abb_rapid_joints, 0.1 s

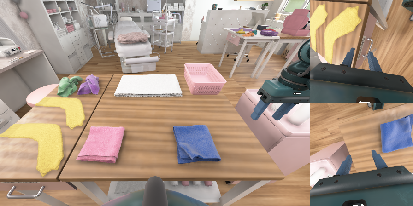R joints 77 73 -59 112 -87 109 -141, 392 -359 990, 0 0 -100, 1 100 0, 60. L joints 48 136 -94 133 111 -14 67, 213 481 866, 53 -6 -85, -85 -3 -52, 40. Torso joints 340. Base. Head 0 40. Camera 114 0 1278, 77 0 -64, 0 -100 0
T_ROB_R: MoveAbsJ [77.0,72.6,-59.0,111.7,-86.7,109.0,-141.0], vmax, fine, tool0;
T_ROB_R: g_MoveTo 60.0;
T_ROB_L: MoveAbsJ [47.7,135.9,-94.0,133.3,111.2,-14.3,67.5], vmax, fine, tool0;
T_ROB_L: g_MoveTo 40.1;
Set_torso [340.4];
Set_base [0.0,0.0,0.0];
Set_head [0.1,40.1];

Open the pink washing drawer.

T_ROB_R: MoveAbsJ [77.0,72.6,-59.0,111.8,-86.7,109.0,-140.9], vmax, fine, tool0;
T_ROB_L: MoveAbsJ [56.0,133.8,-108.1,129.3,110.4,-5.8,57.7], vmax, fine, tool0;
Set_base [0.0,-0.2,0.0];
